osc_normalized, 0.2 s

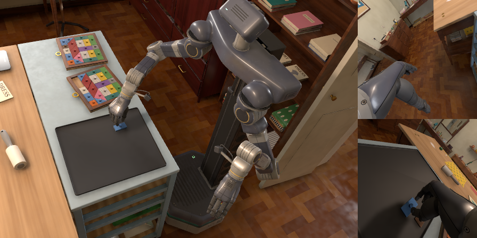R 477 -167 51, 0 0 -100, 90 44 0, 11, tips 15 29 124, 15 65 126, 6 43 74, -10 40 66, -22 39 59. L 310 420 170, 0 0 -100, -87 -50 0, 96, tips 15 12 123, 21 -106 124, 4 -106 125, -13 -107 122, -28 -104 102. Base. Camera 848 786 1296, -39 -52 -75, -88 46 14

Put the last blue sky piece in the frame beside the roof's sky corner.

[-0.001, 0.002, -0.060, 0.000, 0.000, 0.000, 0.78, 0.000, 0.000, 0.000, 0.000, 0.000, 0.000, 0.000, 0.000, 0.000, 0.000, 0.000, 0.000, 0.000, 0.000, 0.000, 0.000, 0.000, 0.000, 0.000, 0.000, 0.000, -1.00, 0.000, 0.000, 0.000, 0.000, 0.000, 0.000, 0.000, 0.000, 0.000, 0.000, 0.000, 0.000, 0.000, 0.000, 0.000, 0.000, 0.000, 0.000]
